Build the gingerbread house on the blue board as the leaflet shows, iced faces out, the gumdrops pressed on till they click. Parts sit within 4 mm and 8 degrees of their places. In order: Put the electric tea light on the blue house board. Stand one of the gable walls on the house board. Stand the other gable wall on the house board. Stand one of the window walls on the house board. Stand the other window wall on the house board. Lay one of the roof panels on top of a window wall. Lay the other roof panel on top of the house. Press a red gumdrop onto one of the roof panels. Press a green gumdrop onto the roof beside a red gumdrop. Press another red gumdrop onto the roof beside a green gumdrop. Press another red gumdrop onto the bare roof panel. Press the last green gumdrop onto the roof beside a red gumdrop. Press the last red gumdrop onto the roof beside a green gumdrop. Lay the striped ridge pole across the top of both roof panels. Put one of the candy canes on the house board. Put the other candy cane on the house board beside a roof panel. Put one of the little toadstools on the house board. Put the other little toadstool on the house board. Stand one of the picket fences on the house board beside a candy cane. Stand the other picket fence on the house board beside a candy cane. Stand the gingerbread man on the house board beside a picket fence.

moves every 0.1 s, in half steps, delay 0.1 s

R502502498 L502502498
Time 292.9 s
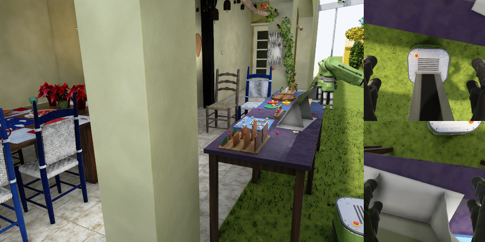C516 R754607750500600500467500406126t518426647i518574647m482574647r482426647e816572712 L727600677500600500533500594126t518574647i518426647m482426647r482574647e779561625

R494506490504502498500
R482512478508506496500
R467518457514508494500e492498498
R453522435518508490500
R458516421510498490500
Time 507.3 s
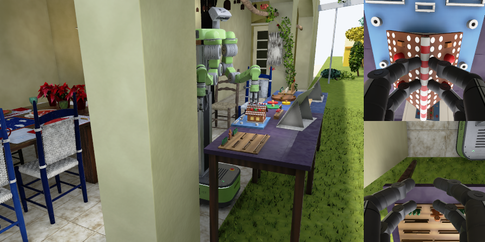C516 R530605701500600499546501589025t518480647i518521647m482520647r482480646e552564772 L641617786501600500546500589007t519511646i518489647m482489646r482512646e613574856

hold
hold
hold
L500498504
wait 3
L500502502
L500506502
L500508502
L500508502
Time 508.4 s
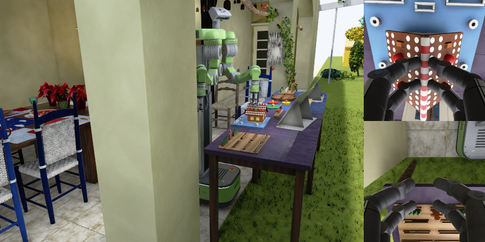C516 R530605701500600499546501589025t518480647i518521647m482520647r482480646e552564772 L641618786502600500546500589007t519511646i518489647m482489646r482512646e613574856

L498510502
L498510502
L500498504
hold
hold
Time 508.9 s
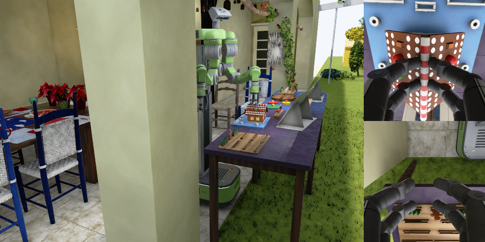C516 R529606701500600499546501589025t518480647i518521647m482520647r482480646e552564772 L641618786502600500546500589007t519511646i518489647m482489646r482512646e613575856

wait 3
L498498502t500491496i500513494m500513494r500487494
Lt500497499i500505498m500505498r500495498
Lt500501500i500499500m500499500r500501500
L500494504t500501500i500499500m500499500r500501500
L500484504t500502500i500498500m500498500r500502500
L500472502t500502500i500498500m500498500r500502500
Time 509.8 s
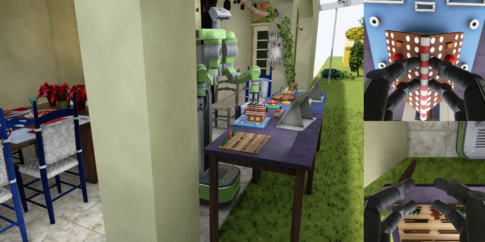C516 R530605701500600499546501589025t518480647i518521647m482520647r482480646e552564772 L641618786501600500546500589010t519513646i518487647m482487647r482513647e613575856

L500464502t500505500i500494500m500495500r500505500
L498466502t500505500m500494500r500505500
L500480502
L500492502
L500498504500500498500r500501500
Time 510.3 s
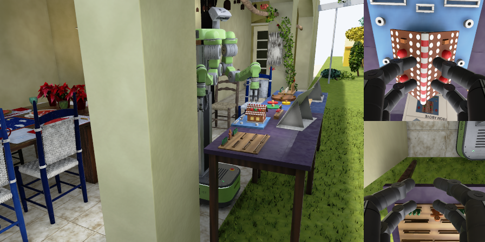C516 R530605701500600499546501589025t518480647i518521647m482520647r482480646e552564772 L641611786502600499546500589022t519519647i518481647m482481647r482518646e613571856

hold
hold
L516502514500512500500t500502500i500498500m500498500r500502500
L535506531500524502500
L561512549502540502500
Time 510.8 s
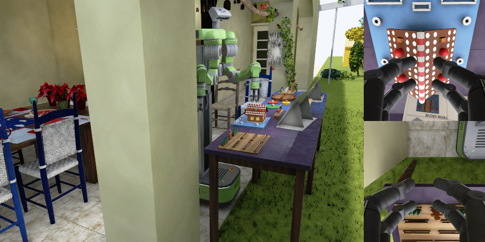C516 R530606701500600499546501589025t518480647i518521647m482520647r482480646e552564772 L643611788502600499551499586024t519520646i518480647m482480647r482520646e613571856

L579516562502550500500
L588518570502556500500
L588518572502558500500
L588516570502560498500
L590516570502560498500
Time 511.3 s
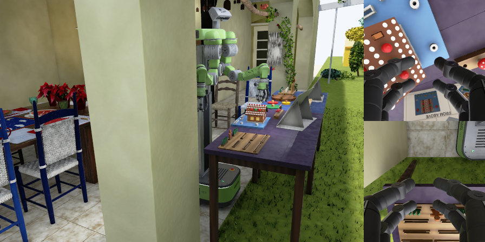C516 R530605701500600499546501589025t518480647i518521647m482520647r482480646e552564772 L664616804500600500584500554026t519521647i518479647m482479647r482521647e616570863

L590518570502560498500
L590518572502558498500
Re500502500 L590518572502560500500e532482505
L590516572504560500500
L590516570502558498500
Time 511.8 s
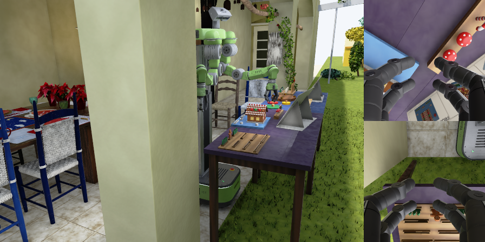C516 R530605701501600499546501589025t518480647i518521647m482520647r482480646e552564772 L687621822500600501600500504026t519521647i518479647m482479647r482521647e623568865

L590518570502558498500
L587522568502558498500
L581526564502552498500
L555536545502536498500
L529540525500518498500
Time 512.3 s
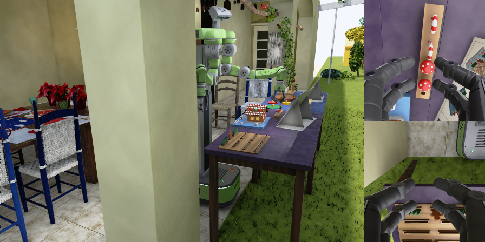C516 R530605701500600499546501589025t518480647i518521647m482520647r482480646e552564772 L709627839500600502590501457026t519521647i518479647m482479647r482521647e636565866

L510528508500506498500
L500508502500502498500
L498498500
hold
L500502502t500497500i500504500m500503500r500497500
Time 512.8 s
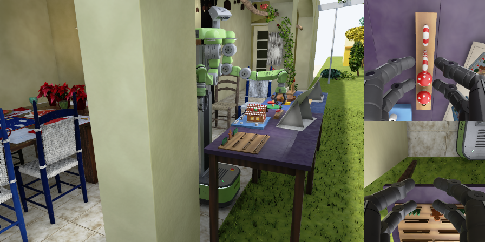C516 R530605701500600499546501589025t518480647i518521647m482520647r482480646e552564772 L711632841501600503588501452026t519521647i518479647m482479647r482521647e638566866

L500514502500500498500t500495500i500506500m500505500r500495500
L498528502m500505500
L498534502t500495500i500506500m500505500r500495500
L500530502t500495500i500506500m500505500r500495500
L498520502t500495500i500506500m500505500r500495500
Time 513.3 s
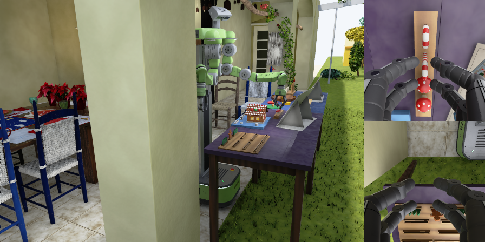C516 R530605701500600499546501589025t518480647i518521647m482520647r482480646e552564772 L711637841501600503588500452014t519515647i518485647m482484647r482516647e638568866

L498508502t500495500i500506499m500505500r500495500
Lt500495500i500506499m500505500r500495500
Lt500495500i500506500m500505500r500495500
Lt499500500i500501500m500505500r500495500
Lm500505500r500495500
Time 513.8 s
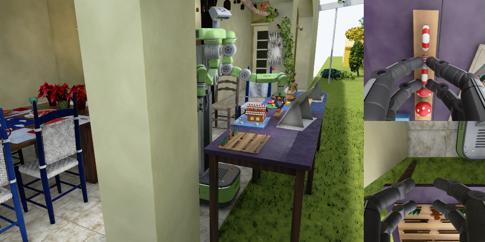C516 R530605701500600499546501589025t518480647i518521647m482520647r482480646e552564772 L711639841502600503588500452002t519509647i518491648m482491647r482509647e638569866

Lt500495498i500507497m500505498r500496498
Lt500491496i500512494m500508495r500492495
Li500511495
Lm500507496
Lt500493497r500494497
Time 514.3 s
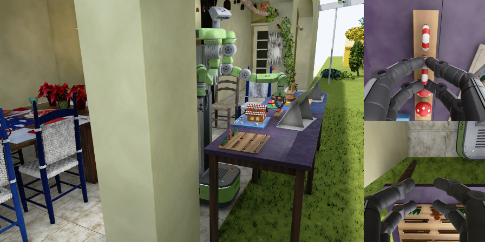C516 R530605701500600499546501589025t518480647i518521647m482520647r482480646e552564772 L711639841501600503588500452000t519508646i518493647m482494646r482506645e638569866

hold
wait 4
L498498500
hold
hold
hold
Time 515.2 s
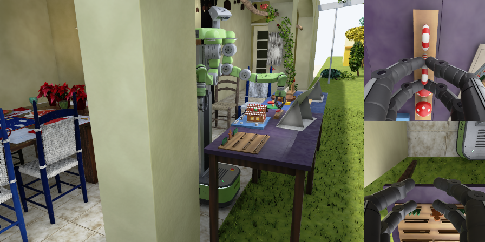C516 R530605701500600499546501589025t518480647i518521647m482520647r482480646e552564772 L711639841502600503588500452000t519508646i518493647m482494646r482506645e638569866

L498480502
L498460500
L494442496i500511495
L484436490500498498500t500492497i500513495m500508497r500492497
L463434469502494498500t500491496i500514494m500509496r500491496
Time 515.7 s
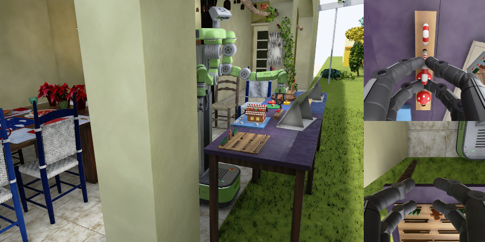C516 R530605701500600499546501589025t518480647i518521647m482520647r482480646e552564772 L711632840502600503588500452000t519508646i518493647m482494646r482507645e637567866

L441436449504488496500t499490496i500514493r500490496
L427436436504486496500
L423438436502486496500i500514493e462500489
L421438434502486496500r500491496e468502487
L423442432502486496500e474502483
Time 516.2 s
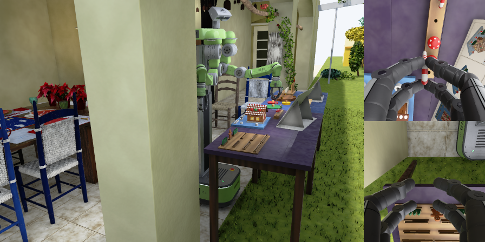C516 R530605701500600499546501589025t518480647i518521647m482520647r482480646e552564772 L697615827506600505592496460000t519508647i518493646m482494645r482506645e628564864

L424444430500490496500
L424450426498494494500
L422454424496498492500
L422460420494502492500
L424468418492508490500
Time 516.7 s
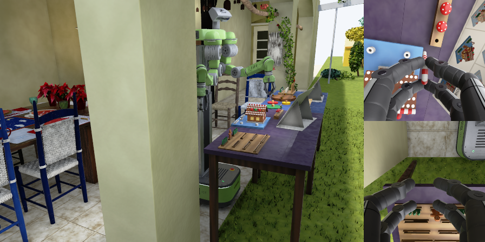C516 R530605701500600499546501589025t518480647i518521647m482520647r482480646e552565772 L675601806514599505594489467000t519508647i518493646m482494645r482506645e620563860

L426474414492512488500
L426482412490518488500
L426490410490522486500
L422502416490520488500
L418512422492518492500
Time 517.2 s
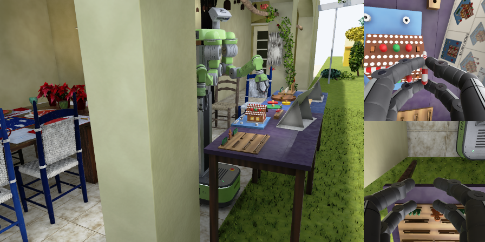C516 R530605701500600499546501589025t518480647i518521647m482520647r482480646e552565772 L656596783525597496586476455000t519508647i518493646m482494645r482506645e615564853

L413526432494514498500
L409538444498510504500
L407552460500504512500
L409562472502500518500
L410570484505494524500
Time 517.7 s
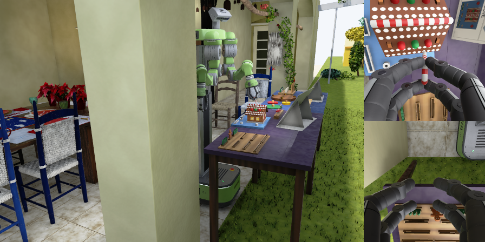C516 R530605701500600499546501589025t518480647i518521647m482520647r482480646e552565772 L634605767523597492583477449000t519508647i518493646m482494645r482506645e610568845

L412574490507492526500
L416576494507492526500
L424576494507492524500
L448568499504494516500
L474556501502496508500
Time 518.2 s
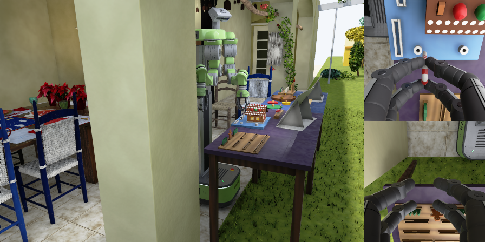C516 R530605701500600499546501589025t518480647i518521647m482520647r482480646e552565772 L613622764505600499588496453000t519508647i518493646m482494645r482506645e606574840

L492534504
Lt500490495i500515493m500508497r500492497
L500500502498500502500t500491496i500513494m500506498r500494498
L500498502t500492496i500511495m500504499r500496499
hold
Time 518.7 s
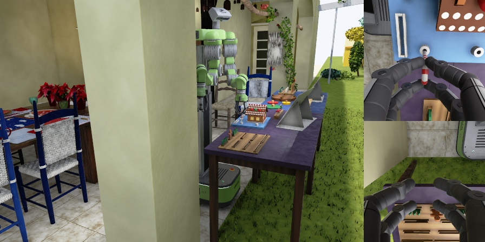C516 R530605701500600499546501589025t518480647i518521647m482520647r482480646e552565772 L610630764501600500589500455000t519508646i518493646m482494646r482506646e606577840

Lm500505498r500495498
hold
L500500504
L502502504496496502500
L502506504
L500510504
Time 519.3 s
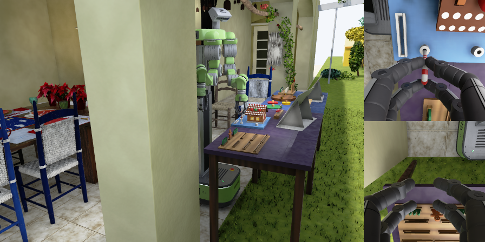C516 R530606701500600499546501589025t518480647i518521647m482520647r482480646e552565772 L610630764500600499590500455000t519508646i518493647m482493646r482507646e606578841

L500510504
L500510502
L500510502
L498510500502500498500
L496510500504500498500
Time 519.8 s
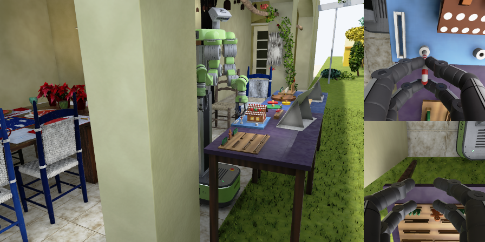C516 R530605701500600499546501589025t518480647i518521647m482520647r482480646e552565772 L610633764500600499590500456000t519508646i518493647m482493646r482507646e606579842

L496510498506500496500
L498508498506500496500
hold
L498500502
hold
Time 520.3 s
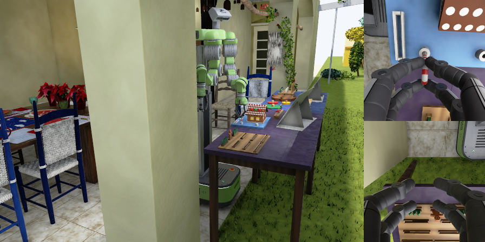C516 R530606701500600499546501589025t518480647i518521647m482520647r482480646e552565772 L610636763502600503590500456000t519508646i518493647m482493646r482507646e606578839

hold
hold
L500498502t499493497i500510496m500505498
Lt500497499i500504498m500502499r500498499
Lt500501500i500499500m500499500r500501500
L500494502
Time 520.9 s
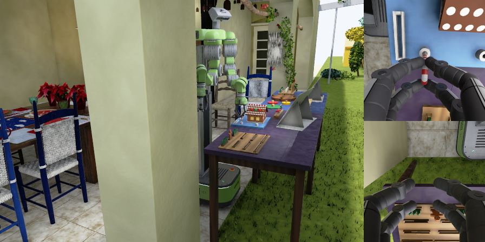C516 R530605701500600499546501589025t518480647i518521647m482520647r482480646e552565772 L610636763502600503590500456000t519508646i518493647m482493646r482507646e606578839

L500478502t500502500i500499500m500498500r500502500
L502456504t500502500i500498500m500498500r500502500
L510430510t500504500i500496500m500496500r500504500
L520412518t500509500i500490500m500490500r500510500
L531404529t499510500i500489500m500489500r500511500
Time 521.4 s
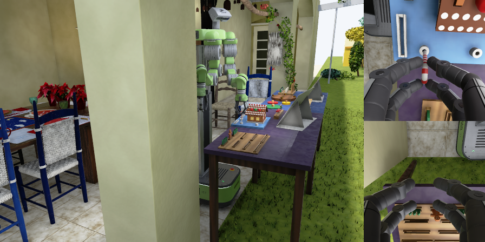C516 R530606701500600499546501589025t518480647i518521647m482520647r482480646e552565772 L611627764502600503590499456006t519511647i518490647m482490647r482510647e606575839

L543404539502500500500
L561422551
L575446564t500501500
Re500502498 L584468572e519468550
Re500494500 L590482576502502500500e511480528
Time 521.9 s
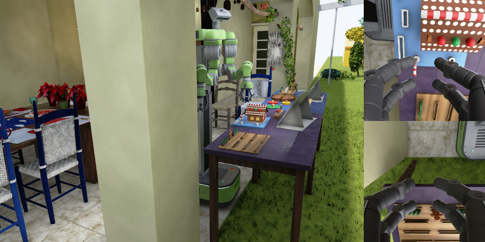C516 R530606701500600499546501589025t518480647i518521647m482520647r482480646e552565772 L621608773502600502590499456026t518521647i518479647m482480647r482520647e610566846

L592494576
L592502578
L590506578502502498500
L590508576
L590510578
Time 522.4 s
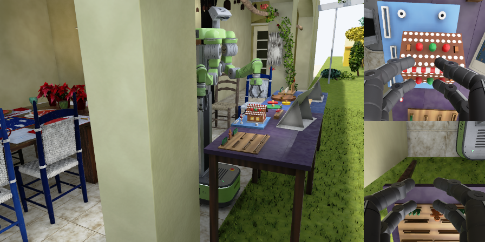C516 R530605701500600499546501589025t518480647i518521647m482520647r482480646e552564772 L646604793501600502589500455027t518521647i518479647m482479647r482521647e614565859

L590510578e516512520
L592512576e518514516
L592516576500502500500e520510512
L590516576e524504511
Re500500500 L590520578e526508509
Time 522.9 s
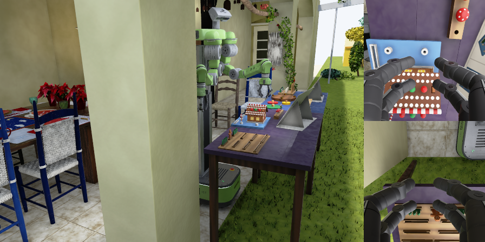C516 R530605701500600499546501589025t518480647i518521647m482520647r482480646e552565772 L670607812501600502589500454027t518521647i518479647m482479647r482521647e618567864

L590520576e530502507
L590524576502502498500
L586530574
L586534574
L586538574
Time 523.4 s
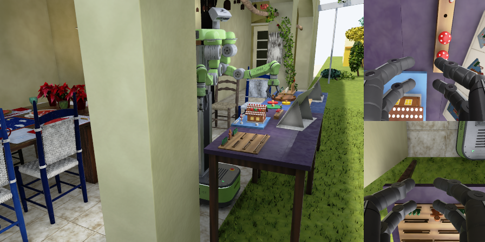C516 R530605701500600499546501589025t518480647i518521647m482520647r482480646e552564772 L693613831500600503588501453027t518521647i518479647m482479647r482521647e626568866

L584542572500502498500
L581546568
L573550562
L549552543
L524548523
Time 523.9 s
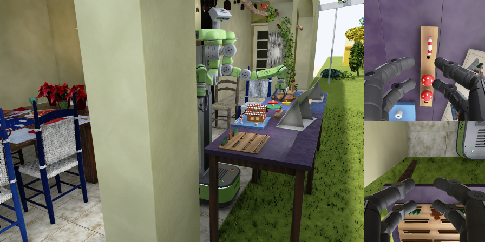C516 R530605701500600499546501589025t518480647i518521647m482520647r482480646e552564772 L712623847500600503588501452027t518521647i518479647m482479647r482521647e640570868

L506530508
hold
L498500502498500498500
hold
L500500502
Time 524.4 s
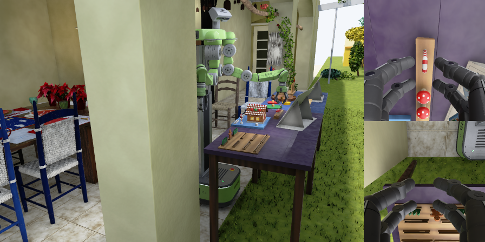C516 R530605701500600499546501589025t518480647i518521647m482520647r482480646e552564772 L717631851501600502588500452027t518521647i518479647m482479647r482521647e641572869

hold
hold
L500514502502502500500t500495500i500506500m500505500r500495500
L500530502502504500500
L500536502t500495500i500506500m500505500r500495500
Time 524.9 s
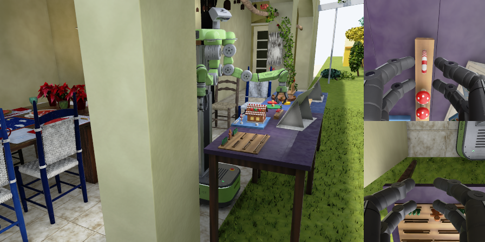C516 R530605701500600499546501589025t518480647i518521647m482520647r482480646e552564772 L717632852501600503588500452025t518520647i518479647m482480647r482520647e642573869

L500532502t500495500i500506500m500505500r500495500
L500520502t500495500i500506500m500505500r500495500
Lt500495500i500506500m500505500r500495500
Lt500495500i500506500m500505500r500495500
Lt500495500i500506500m500505500r500495500
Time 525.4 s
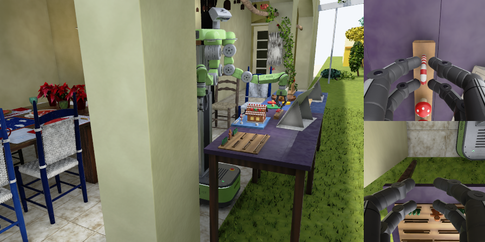C516 R530605701500600499546501589025t518480647i518521647m482520647r482480646e552564772 L717639852501600503587501451007t518512647i518489647m482488647r482512647e642575869

Lt500495500i500506500m500505500r500495500
L498500502t500499500i500502499m500505500r500495500
Lt500497498i500506497m500503498r500497498
L498500502t500494497i500511495m500508496r500492496
Lt500492496i500512494m500509495r500491495
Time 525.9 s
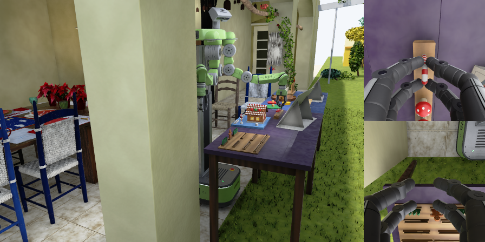C516 R530605701500600499546501589025t518480647i518521647m482520647r482480646e552564772 L717639852501600503587500451001t518509647i518492648m482492647r482508647e642575869

Li500511495m500508496
hold
Lm500507497
L498496502
L498480502
L498462500
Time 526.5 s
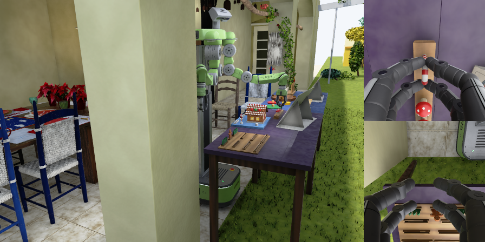C516 R530605701500600499546501589025t518480647i518521647m482520647r482480646e552564772 L717639852501600503587501451000t519508646i518493647m482493646r482507646e642575869

L494448494
L482446484
L459460459
L433480437t500492497i500512495m500509496r500490496
L414492428498498502500t500491496i500513494m500510495r500489495
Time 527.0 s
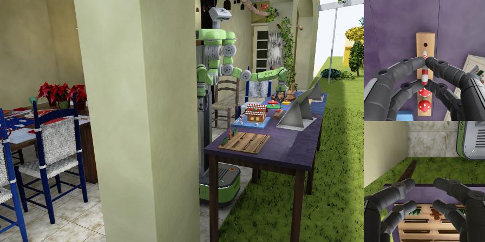C516 R530605701500600499546501589025t518480647i518521647m482520647r482480646e552564772 L714628848502600503587500451000t519508646i518494647m482493646r482507646e639572868

L405494434t500490496i500514494m500511495
L397496442i500514493
L393496450
L391496458498498502500
L389496462
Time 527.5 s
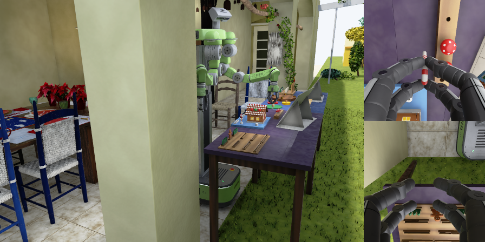C516 R530605701500600499546501589025t518480647i518521647m482520647r482480646e552564772 L689626831502600502587499451000t519507646i518493647m482494645r482506646e622575868

L389496468498498502500
L387498471
L384498477498498504500
L382498481
L384500485
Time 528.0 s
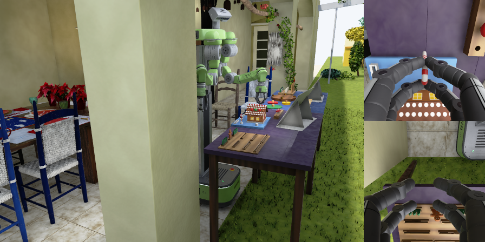C516 R530605701500600499546501589025t518480647i518521647m482520647r482480646e552564772 L661625822502600501588499453000t519507646i518493647m482494645r482506646e607577876

L392506488500498502500
L424522492
L458534497
L484528500498500504500
L496512500t499493497i501510496m501506498r501493498
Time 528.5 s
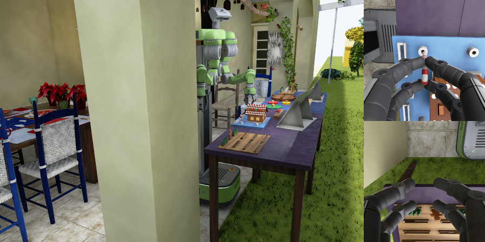C516 R529605701500600499546501589025t518480647i518521647m482520647r482480646e552564772 L639628819502600501589499454000t519507646i518493647m482494645r482506646e601580884

Li501510496m501506498
Li501510495m501506498r501493497
Li501511495m501507497r501493496
hold
hold
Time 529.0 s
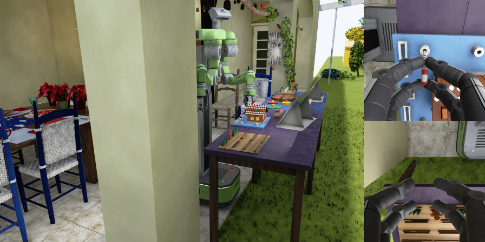C516 R530605701500600499546501589025t518480647i518521647m482520647r482480646e552564772 L638630818500600500589500454000t519507647i518493647m482493646r482507646e601581885

L502500502
hold
hold
hold
L500500502500498500500
L502504504500496502500i501511495m501507497r501493498
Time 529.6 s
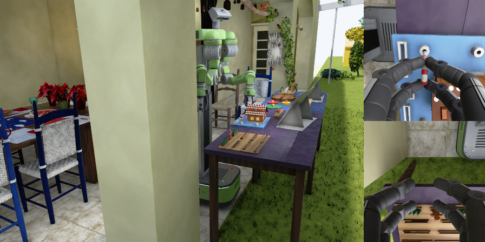C516 R530605701500600499546501589025t518480647i518521647m482520647r482480646e552564772 L638630818500600500589500454000t519507647i518493647m482493646r482507646e601581885

L502508504500496502500
L500510502
L500510500
L500510502
L500512502
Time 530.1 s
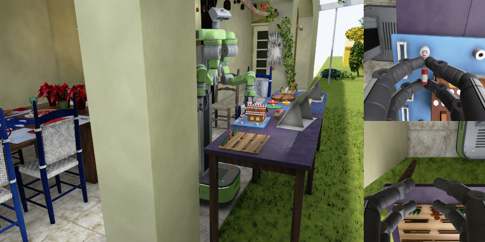C516 R530605701500600499546501589025t518480647i518521647m482520647r482480646e552564772 L638632819499600500590501456000t519507647i518493647m482493646r482507646e601581884

L498512500502500498500i501511495m501507497r501493497
L498510498504500498500
L498510498506500496500
L498508498506500496500i501511495m501507497r501493497
L498506498i501511495m501507497r501493497
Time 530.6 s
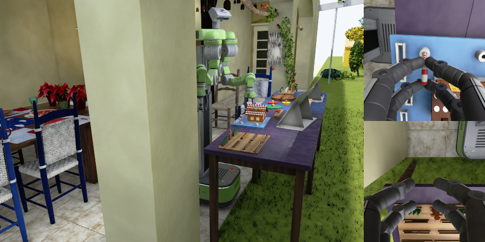C516 R530605701500600499546501589025t518480647i518521647m482520647r482480646e552564772 L638635818501600503590501456000t519507647i518493647m482493646r482507646e601582884

Li501511495m501507497r501493497
Li501511495m501507497r501493497
Li501511496m501507497r501493497
Lt499495498i501507497m501505498r501495498
L500498502t500499500i500502500m500501500r500499500
